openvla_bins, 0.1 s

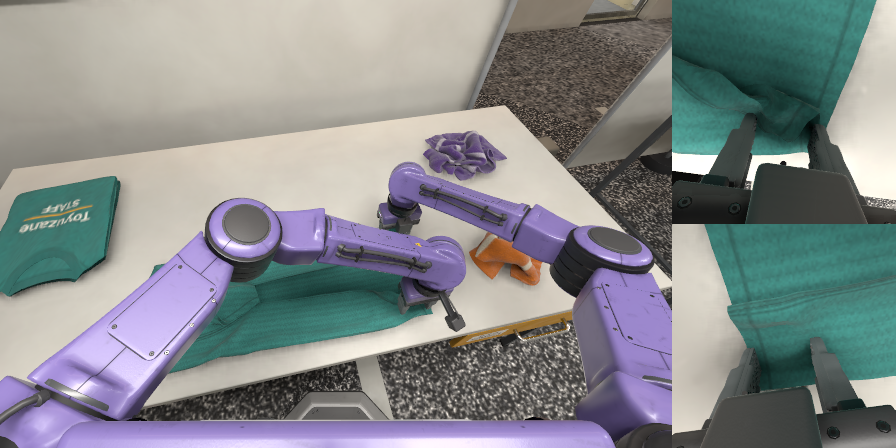R 155 32 795, 0 58 81, -98 16 -11, 50. L 184 188 683, 0 58 81, 98 -16 12, 52. Base. Head 0 54. Camera 1462, 0 -58 -81

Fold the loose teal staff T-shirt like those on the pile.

127 128 128 128 128 128 115 127 128 128 128 128 128 118 128 128 128 128 128
